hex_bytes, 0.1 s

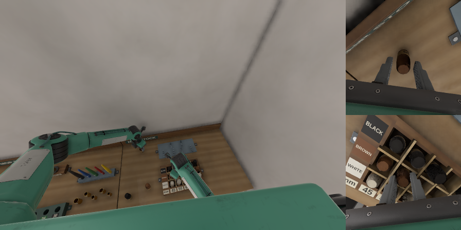R 32 822 238, 0 100 0, 55 0 83, 27. L -245 827 423, 0 100 1, 83 0 -55, 42. Base. Head -6 47. Camera 881, 0 73 68, 100 0 0

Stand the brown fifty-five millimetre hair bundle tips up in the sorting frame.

800800800800800800A8E800800800800800800FC2800800800800800
